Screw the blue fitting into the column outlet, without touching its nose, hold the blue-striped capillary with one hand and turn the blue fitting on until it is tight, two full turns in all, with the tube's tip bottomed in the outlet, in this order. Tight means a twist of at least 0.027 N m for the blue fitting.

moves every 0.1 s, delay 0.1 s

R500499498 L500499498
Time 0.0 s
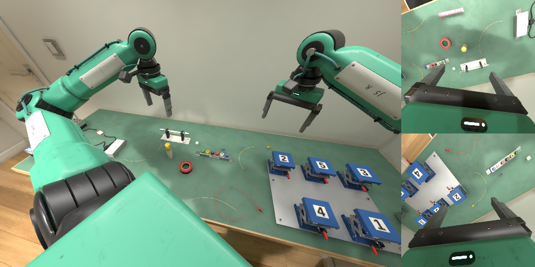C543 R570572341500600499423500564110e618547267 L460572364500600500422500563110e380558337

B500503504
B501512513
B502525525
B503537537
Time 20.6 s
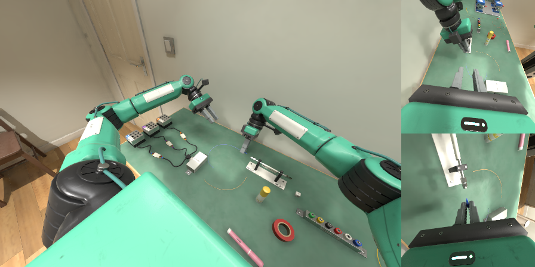C543 R550624351469588463443452433008e595568282 L516597378564557448437500423024e406580355

hold
hold
R501500496
R502502494
R504503492
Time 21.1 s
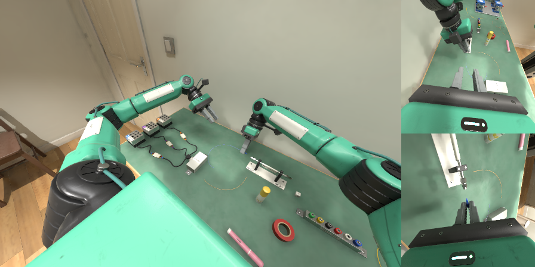C543 R550625350469588463443452433008e596569282 L516597378564557448437500423024e406580355

R505502491500501500500
R505501492
R504500494
hold
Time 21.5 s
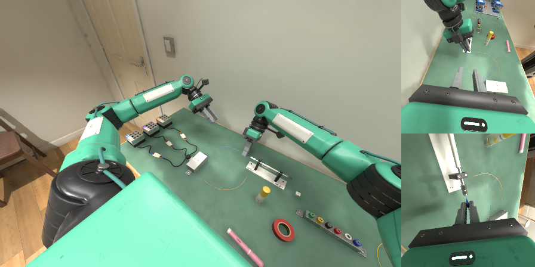C543 R552626348469588463443452433008e600570280 L516597378564557448437500423024e406580355

hold
hold
R501498498
R502497498
R503497497
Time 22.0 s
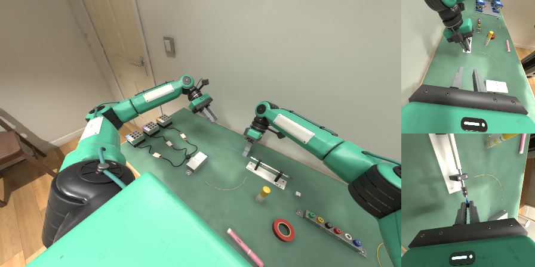C543 R553626347469588463443452433008e600569279 L516597378564557448437500423024e406580355

R503498496
R504499495
R504500495
R503500496
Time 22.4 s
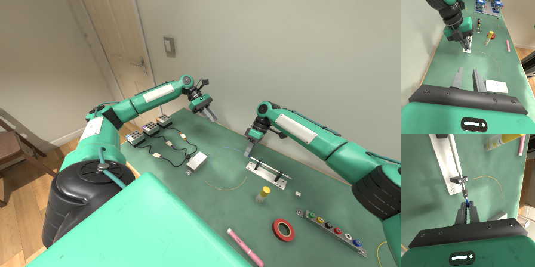C543 R554625346469588463443452433008e602570278 L516597378564557448437500423024e406580355

R502499497
hold
hold
R501499498503500497500
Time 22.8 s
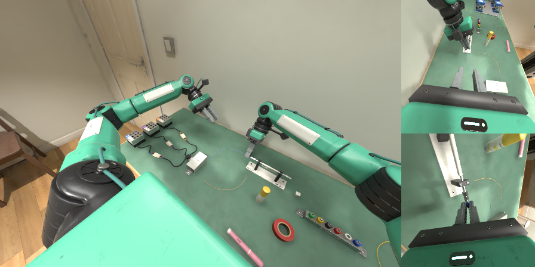C543 R555625346469588463443452433008e603570278 L516597378564557448437500423024e406580355

R501499498507500494500
R501499499511500490500e510486494
R501499499515500487500
R501499499518500485500
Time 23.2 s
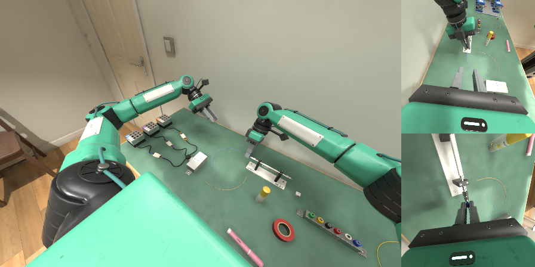C543 R555626346479594474439467428008e608565275 L516598378564557448437500423024e406580355

R501499499519501484500
R501499499519501484500e508480495
R501499499520501483500 Le502504501
R502499499520500483500
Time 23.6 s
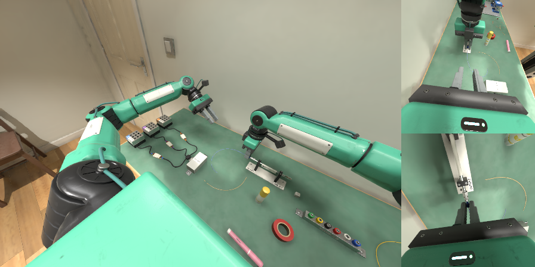C543 R555627347501600503435503424008e612557272 L516598379564557448437500423024e406581355

R502499499519500484500e497481501
R502499499519501484500
R502499499520501483500
R502499499520501483500
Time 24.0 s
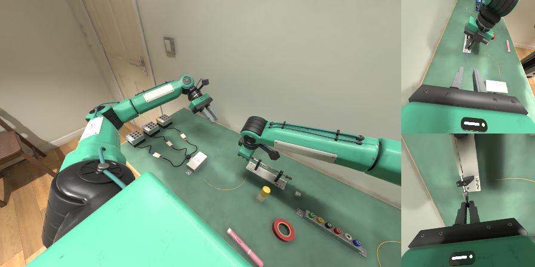C543 R556625347525591532441540430008e611549273 L516597379564557448437500423024e406580356

R502499499519501484500
R502499499517501485500
R502499499516501487500
R502499499512501490500
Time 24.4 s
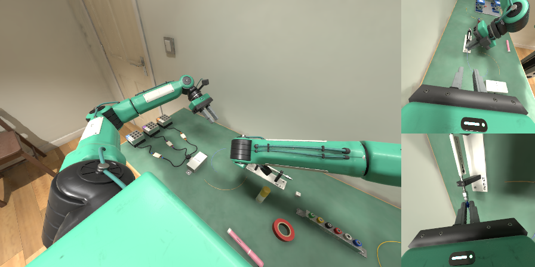C543 R556625347544571555453570446008e605547276 L516597379564557448437500423024e406580356

R502499499508501493500
R502499498504501496500e493499504
R502499498502501498514
R502499498500501500500
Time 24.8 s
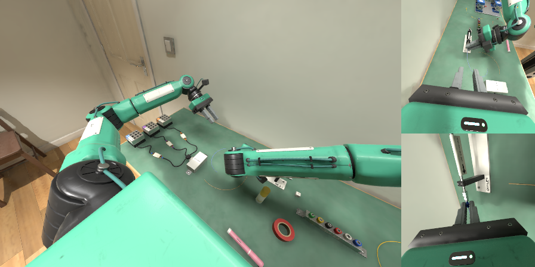C543 R556625347549561562460579454009e602546278 L516597378564557448437500423024e406580356

hold
hold
hold
hold
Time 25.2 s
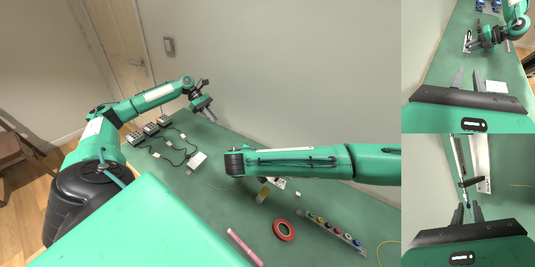C543 R556625347550561561459579454022e603546278 L516597379564557448437500423024e406580356

hold
hold
R499500499494499504500 L505502494
R498501500487499508500 L511506489
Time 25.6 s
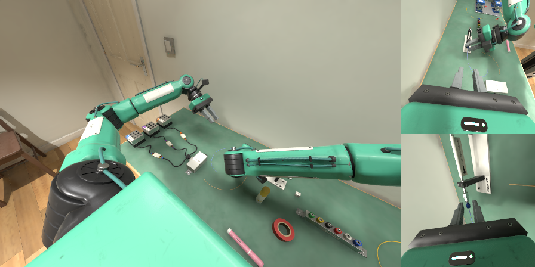C543 R556625347548564560458577451022e603546278 L517597378564557448437500422024e406580356

R499501499479499515500 L517510484
R499500498473499521500 L521513481
R499499497469500526500 L525516477
R498499497467500529500 L527517476500500501497
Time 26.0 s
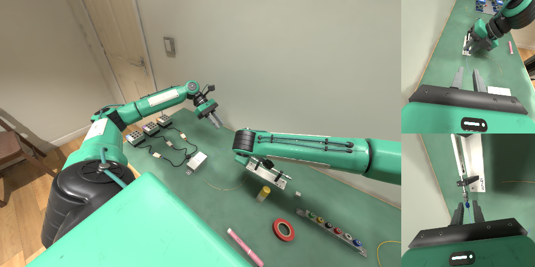C543 R555625347527591531442541429022e610549273 L525603371564557448437500423024e410584357

R498500497465500530500 L527517476500500501497
R498499497466500529500e492531508 L527517476501500500500
R497499497468499527500 L527518475
R498498497472499524500 L527517476
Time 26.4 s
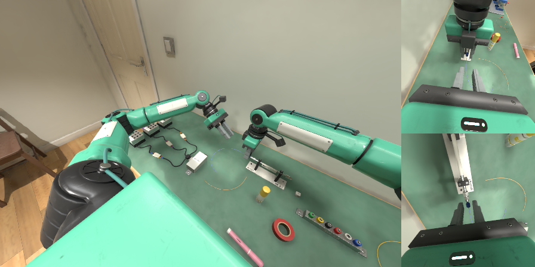C543 R555625346486598483438478425022e608561275 L537611361563558448437500423021e416590358

R498499496478500519500 L525515477
R499499497485500512500 L522513480
R500499498493500506500 L516509484
L511506489
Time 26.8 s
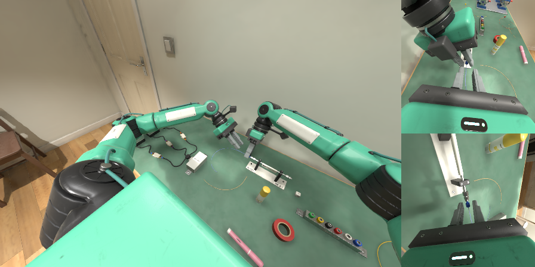C543 R554625346468586461446449433022e601569279 L546617354563558448437500423021e423595359

L505503494
R500499498
L500499499
hold
L500499499500500500497
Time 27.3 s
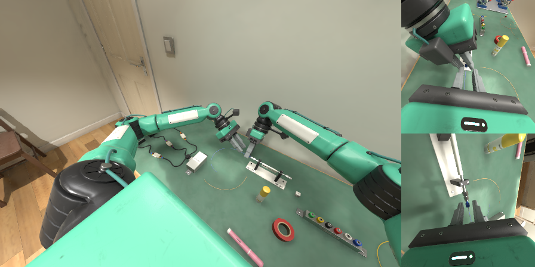C543 R554625346468586461446449433022e602569279 L547618353563558448437500423021e424595359

L500504500
L500509501
L500512501
L500512501500500500497
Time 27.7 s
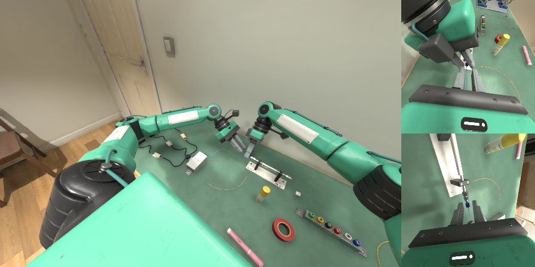C543 R554625346468586461446449433022e602569279 L547621353563558448437500423018e424597359

L500509501
L501506501
hold
hold
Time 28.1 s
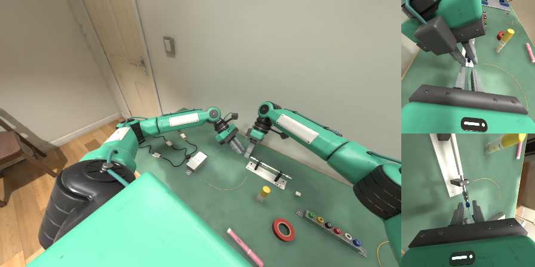C543 R554625346468586461446449433022e602569279 L547625354563558448437499423015e424598358

hold
L500499498500500500497
hold
L500499498500500500497
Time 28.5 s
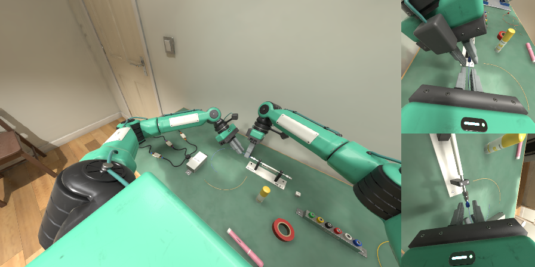C543 R554625346468586461446449433022e602569279 L547625354563558448437499423012e424598358

hold
L500498499501500500497
hold
L500499499
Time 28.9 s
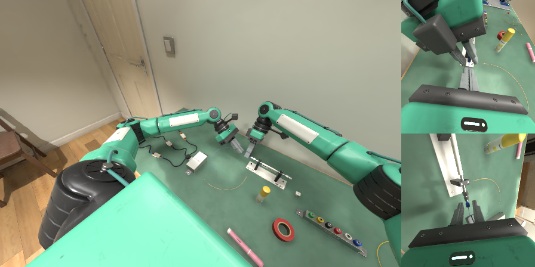C543 R554625346468586461446449433022e602569279 L547625354563558448437500423001e424598358

hold
hold
hold
hold
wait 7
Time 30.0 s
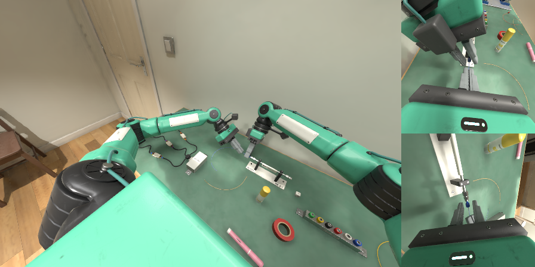C543 R554625346468586461446449433022e602569279 L547625354563558448437500423001e424598358

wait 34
L501499497
R500500499500500500486 L502499496
L502499497
hold
R500500498500500500497
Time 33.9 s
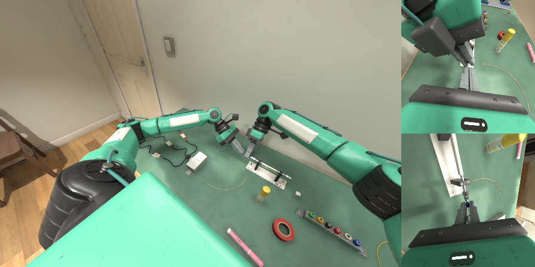C543 R554625346468586461446449433009e601569279 L548625353563558448437500423001e425598358

hold
hold
R500500499501500499500
R500500499504500497500
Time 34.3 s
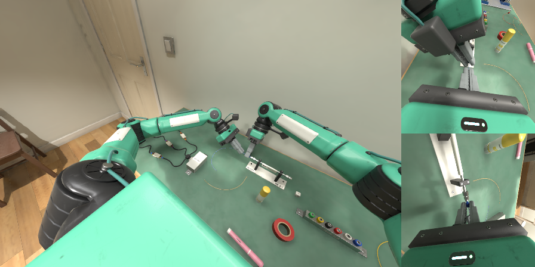C543 R554625346468586461445450433008e601569279 L548625353563558448437500423001e425598358

R500500499508500493500e508491495
R500500499514500488500
R500500499519500484500
R501500500522500482500e516476491
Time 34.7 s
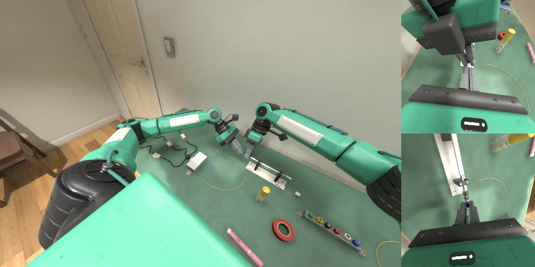C543 R554626346482596478439472426008e607564276 L548625353563558448437500423001e425598358

R501500500524500481500
R501500500524500480500
R501499500524500480500
R501499500524500481500e497476500
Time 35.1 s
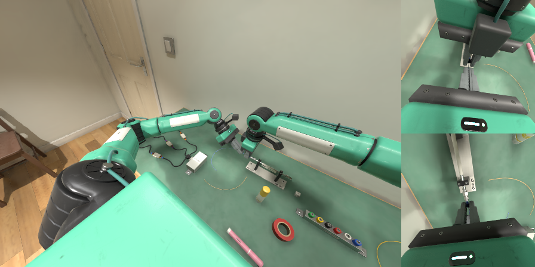C543 R555626347511599513438517424008e611552273 L548625354563558448437500423001e425598358

R501499500524500481500
R501499500524500480500
R501499500524501480500
R501499500522501482500
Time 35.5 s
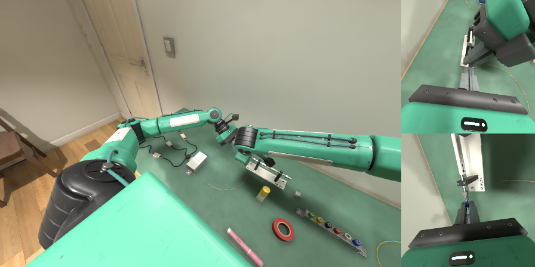C543 R555625348537581546449559438008e606544275 L548625354563558448437500423001e425598358

R501499499519500484500
R501499499514500488500
R500499499510500492500e486501508
R500499499505501496500
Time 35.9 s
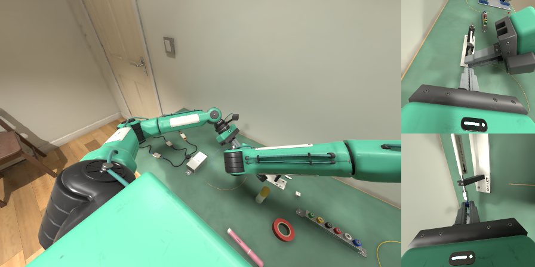C543 R555625348550560562462580453008e600544279 L548625354563558448437500423001e425598358

R500499499501501499514
R500499499500500500500
R501499499500500500500
hold
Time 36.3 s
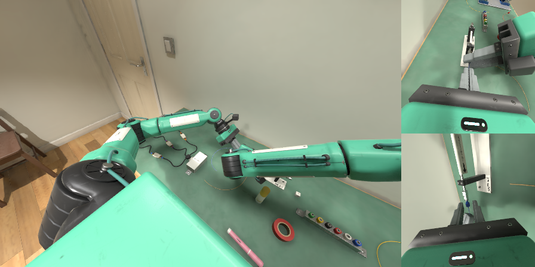C543 R555625348551558563463581455022e599543279 L548625353563558448437500423001e425598358

R501499498499500501500
R500500498494500505500
R500500498488500510500
R500500498480500516500
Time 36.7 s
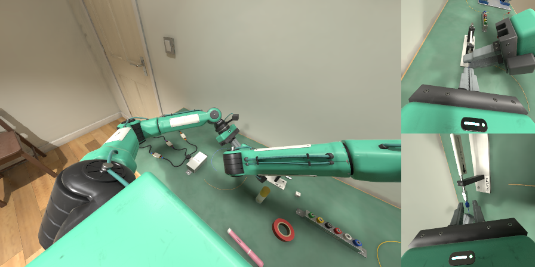C543 R556625347547567558458574448022e602543278 L548625353563558448437500423001e425598358

R499500498473500522500
R499500498468500527500
R498500497465500529500
R498500497464500530500
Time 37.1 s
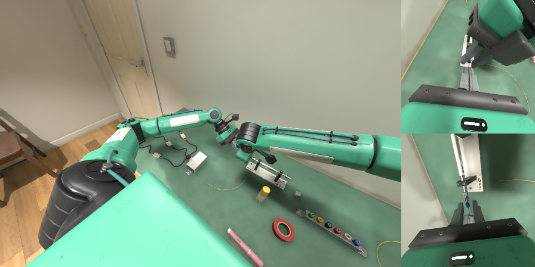C543 R555626347518596521439527426022e610549273 L548625354563558448437500423001e425598358

R498499497465500530500
R498499496468500528500e486534511
R498499496471499525500
R497499497478499519500
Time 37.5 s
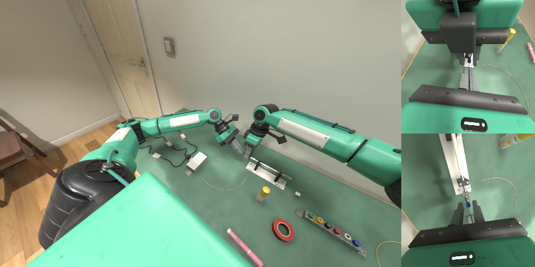C543 R555627346478594474440466427022e606564277 L548626353563558448437500423001e424599358

R498500497485500513500
R500499498492500506500
R500499498497500502485 L501498498
R500499498
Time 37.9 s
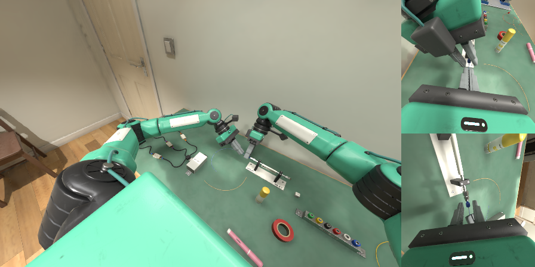C543 R554627346467586460446448433009e601569279 L548626353563558448437500423001e425599358

hold
hold
R500499498501500499500
R500499498504500496500
R501499499509500493500
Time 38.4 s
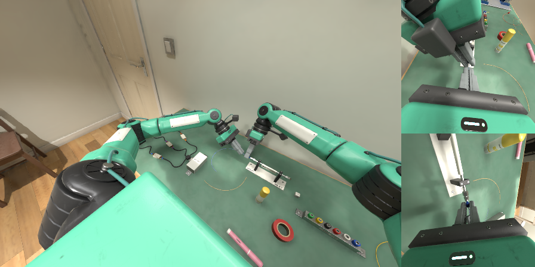C543 R554627346468586461445450433008e602568279 L548626353563558448437500423001e425599358

R501500499514500488500e513483494
R501500499519500484500
R501499499522500482500
R501499499523500481500
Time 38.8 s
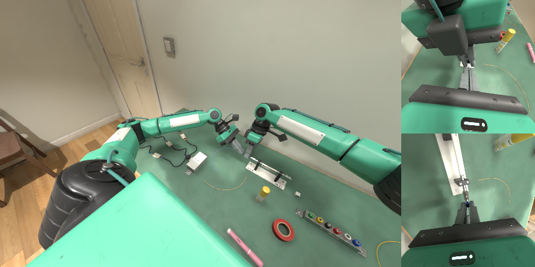C543 R555626346486597482439477424008e609558275 L548625353563558448437500423001e425598358

R501499499524501480500
R501499499524501480500e501473497
R501499499524500480500
R501498499524500480500
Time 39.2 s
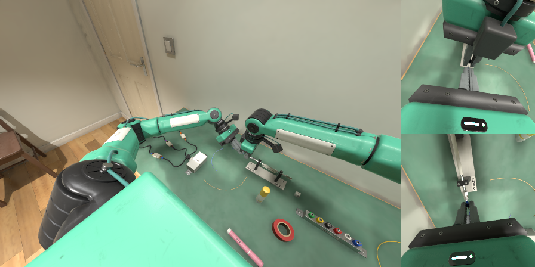C543 R555626347514597517438523425008e610547273 L548625353563558448437500423001e425598358

R501498499524500480500
R501498499524500481500e481487510
R501498499522500482500
R501498499519501483500
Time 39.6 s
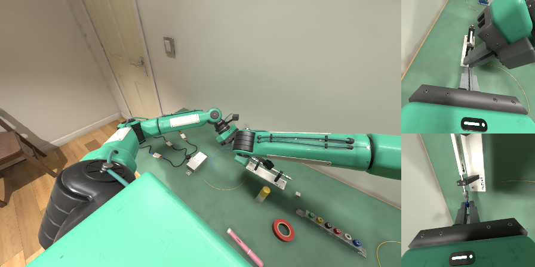C543 R555625348539578549451563440008e603541276 L548625353563558448437500423001e425598358

R501498498515501487500
R501498498511501492500
R500499498505500496500
R500499498501500498514
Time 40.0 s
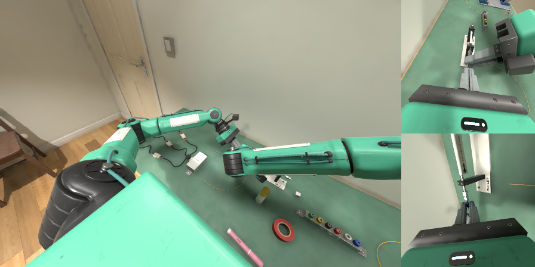C543 R556625348550559563462581454008e598541279 L548625353563558448437500423001e425598358

hold
R500499498500501500500
hold
R501499499499500501500
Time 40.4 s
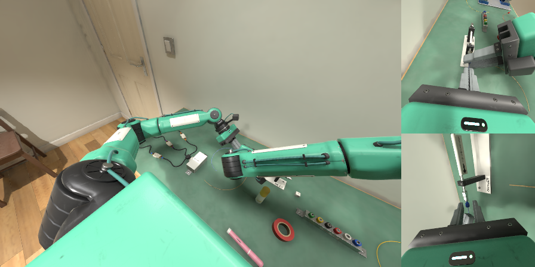C543 R555625348551559563463581455022e598542280 L548625353563558448437500423001e425598358

R501499499494500505500e504497497
R500499498488500510500
R500500498480500517500
R499501497473500522500
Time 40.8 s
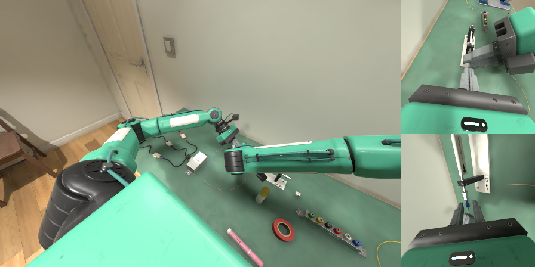C543 R556625347545570555456571445022e603541277 L548625353563558448437500423001e425598358

R499500498468500526500
R498500498466500529500
R498500497465500530500
R498500496465500530500
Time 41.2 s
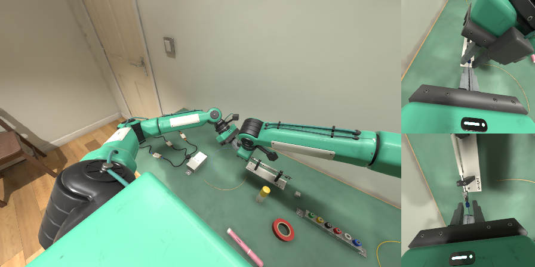C543 R555626347512598515438519424022e610550273 L548625353563558448437500423001e425598358

R498499496467500528500
R498499497470500525500e478534514
R498499497478499519500
R499499497485499513500
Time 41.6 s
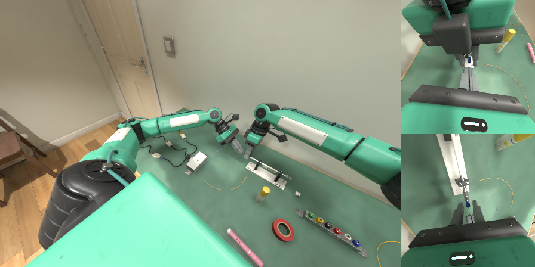C543 R554626346475592470442461429022e604564278 L548625353563558448437500423001e425598358

R500499497492500506500
hold
hold
hold
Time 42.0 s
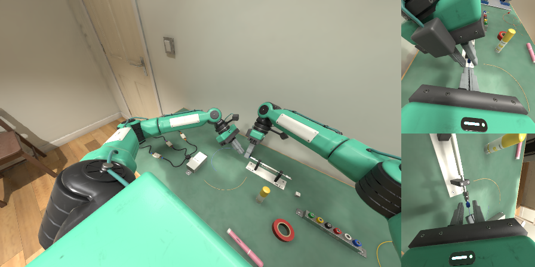C543 R554626346468586460446449433022e601566279 L548625353563558448437500423001e425598358

hold
R500499499500500500485
hold
hold
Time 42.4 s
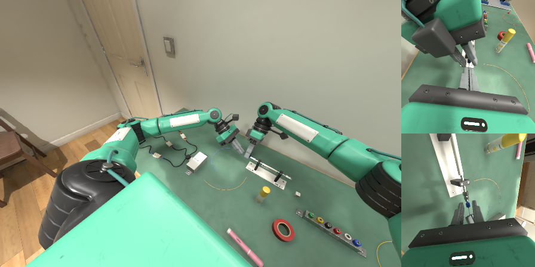C543 R554626346468586460446449434009e601566279 L548625353563558448437500423001e425598358

hold
R500499498501500500500
R500499499505500497497
R500500499509500493505
